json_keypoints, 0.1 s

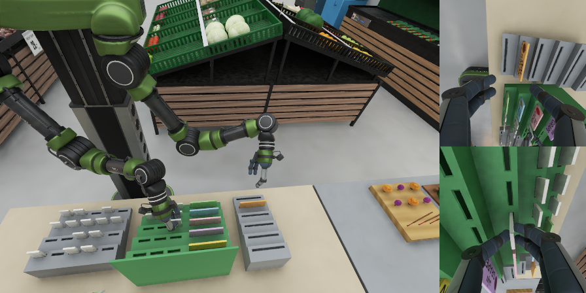R 421 349 972, 0 26 -97, -100 -5 -1, 1, tips 0 -10 145, 12 8 147, -12 8 147. L 279 681 1017, 17 -17 -97, 99 5 17, 56, tips 0 37 145, 12 -36 147, -12 -35 146. Base. Camera 763 442 1730, -68 11 -72, 10 99 5
{"right": {"points": [421.3, 317.8, 1087.9, 431.5, 349.5, 972.1, 410.1, 348.5, 971.9], "thumb": [0.0, -10.3, 145.1], "index": [11.5, 8.5, 146.6], "middle": [-11.5, 8.1, 147.0]}, "left": {"points": [258.3, 701.5, 1133.7, 316.1, 682.8, 1023.6, 241.6, 679.4, 1011.0], "thumb": [0.0, 37.0, 145.2], "index": [11.5, -36.0, 146.8], "middle": [-11.5, -35.4, 146.3]}, "base": [0.0, 0.0, 0.000]}

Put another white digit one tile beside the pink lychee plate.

{"right": {"points": [423.4, 317.4, 1076.4, 431.4, 349.2, 960.5, 411.4, 348.3, 960.6], "thumb": [0.0, -3.1, 141.7], "index": [11.5, 0.8, 143.0], "middle": [-11.5, 0.0, 143.8]}, "left": {"points": [258.2, 701.5, 1133.7, 316.2, 682.8, 1023.6, 241.3, 679.3, 1010.9], "thumb": [0.0, 37.3, 145.3], "index": [11.5, -36.1, 146.7], "middle": [-11.5, -35.6, 146.2]}}
